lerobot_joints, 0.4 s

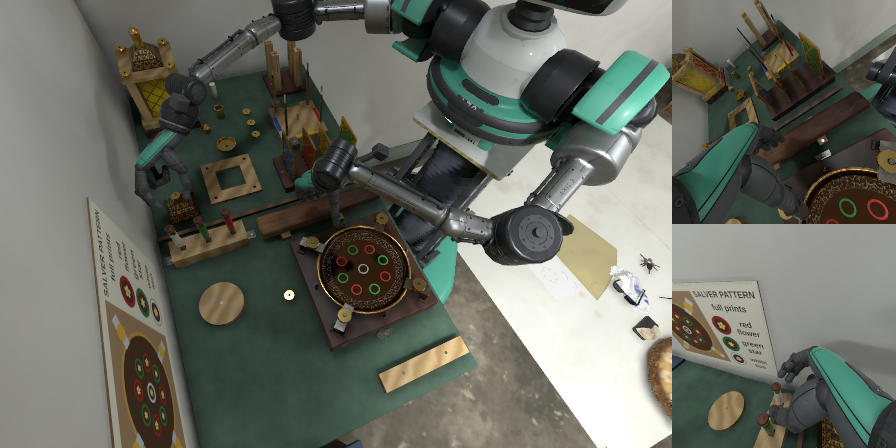R joints 76 57 -71 72 91 -36 41, 683 -304 193, 21 63 -75, 94 -33 -1, 40, tips 15 19 124, 23 74 125, 6 74 125, -10 41 66, -21 39 60. L joints 79 9 -76 81 84 -81 -38, 438 -97 145, 8 26 -96, 28 92 27, 92, tips 15 7 125, 21 -100 126, 4 -101 125, -13 -101 122, -27 -98 106. Torso joints 263. Base. Camera 755 188 805, -40 -31 -86, -71 70 8
{"right_j1.pos": 75.7, "right_j2.pos": 57.0, "right_j3.pos": -71.5, "right_j4.pos": 72.2, "right_j5.pos": 91.0, "right_j6.pos": -36.0, "right_j7.pos": 41.3, "right_grip.pos": 42, "right_thumb_x.pos": 14.7, "right_thumb_y.pos": 19.0, "right_thumb_z.pos": 124.5, "right_index_x.pos": 23.5, "right_index_y.pos": 74.1, "right_index_z.pos": 125.4, "right_middle_x.pos": 6.3, "right_middle_y.pos": 74.4, "right_middle_z.pos": 125.0, "right_ring_x.pos": -10.2, "right_ring_y.pos": 40.7, "right_ring_z.pos": 66.2, "right_little_x.pos": -21.1, "right_little_y.pos": 39.3, "right_little_z.pos": 59.6, "left_j1.pos": 78.7, "left_j2.pos": 9.0, "left_j3.pos": -75.7, "left_j4.pos": 81.4, "left_j5.pos": 84.3, "left_j6.pos": -81.4, "left_j7.pos": -38.2, "left_grip.pos": 96, "left_thumb_x.pos": 15.0, "left_thumb_y.pos": 6.9, "left_thumb_z.pos": 124.6, "left_index_x.pos": 20.8, "left_index_y.pos": -100.2, "left_index_z.pos": 125.7, "left_middle_x.pos": 3.7, "left_middle_y.pos": -100.5, "left_middle_z.pos": 125.5, "left_ring_x.pos": -12.6, "left_ring_y.pos": -101.1, "left_ring_z.pos": 121.7, "left_little_x.pos": -27.4, "left_little_y.pos": -97.8, "left_little_z.pos": 105.7, "t1.pos": 263.4, "forward.pos": 0.0, "left.pos": 0.0, "turn_left.pos": 0.0}

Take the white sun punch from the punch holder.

{"right_j1.pos": 66.6, "right_j2.pos": 50.9, "right_j3.pos": -67.8, "right_j4.pos": 60.1, "right_j5.pos": 100.9, "right_j6.pos": -28.7, "right_j7.pos": 26.9, "right_grip.pos": 42, "right_thumb_x.pos": 14.8, "right_thumb_y.pos": 19.0, "right_thumb_z.pos": 124.5, "right_index_x.pos": 24.2, "right_index_y.pos": 74.8, "right_index_z.pos": 124.9, "right_middle_x.pos": 6.2, "right_middle_y.pos": 74.9, "right_middle_z.pos": 125.1, "right_ring_x.pos": -10.2, "right_ring_y.pos": 40.7, "right_ring_z.pos": 66.3, "right_little_x.pos": -20.7, "right_little_y.pos": 39.3, "right_little_z.pos": 59.6, "left_j1.pos": 83.3, "left_j2.pos": -7.6, "left_j3.pos": -85.9, "left_j4.pos": 64.6, "left_j5.pos": 87.6, "left_j6.pos": -77.0, "left_j7.pos": -42.3, "left_grip.pos": 96, "left_thumb_x.pos": 15.1, "left_thumb_y.pos": 7.0, "left_thumb_z.pos": 124.8, "left_index_x.pos": 20.7, "left_index_y.pos": -100.8, "left_index_z.pos": 125.6, "left_middle_x.pos": 3.7, "left_middle_y.pos": -100.7, "left_middle_z.pos": 125.5, "left_ring_x.pos": -12.6, "left_ring_y.pos": -100.8, "left_ring_z.pos": 121.7, "left_little_x.pos": -28.1, "left_little_y.pos": -100.6, "left_little_z.pos": 103.6, "t1.pos": 263.4, "forward.pos": 0.0, "left.pos": -0.1, "turn_left.pos": 0.0}
